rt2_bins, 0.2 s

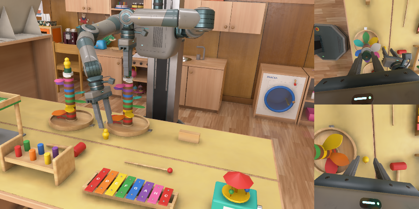R 756 65 83, 3 26 -97, 99 -10 0, 54. L 593 90 296, 0 0 -100, 98 20 0, 34. Base. Camera 1710 724 639, -86 -36 -37, -40 91 4

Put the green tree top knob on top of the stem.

0 128 128 128 128 128 128 147 127 129 128 128 128 43 207 128 128 128
